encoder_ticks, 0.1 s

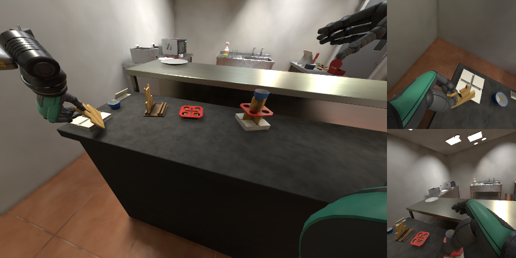R joints 19 63 60 109 87 -92 43, 366 -477 1328, 57 57 -59, 82 -47 33, 96, tips 15 -12 123, 21 106 124, 4 106 125, -13 107 122, -28 104 102. L joints 125 40 -111 95 -102 82 -13, 616 188 1114, 64 -32 -70, 5 -89 45, 2, tips 15 -38 124, 24 -55 125, 6 -55 125, -10 -43 56, -22 -42 51. Torso joints 268. Base. Head -20 32. Camera 129 -31 1336, 74 -29 -60, -34 -94 3
2262,2767,2734,3286,3036,1005,2533,96,15,-12,123,21,106,124,4,106,125,-13,107,122,-28,104,102,3471,2504,784,3129,891,2981,1904,2,15,-38,124,24,-55,125,6,-55,125,-10,-43,56,-22,-42,51,268,0,0,2048,1818,2407

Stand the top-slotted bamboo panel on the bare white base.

2263,2767,2734,3286,3036,1005,2533,96,15,-12,123,21,106,124,4,106,125,-13,107,122,-28,104,102,3473,2481,780,3061,894,2979,1742,0,16,-46,121,23,-50,124,6,-52,124,-10,-44,55,-21,-42,51,268,0,0,2048,1818,2407
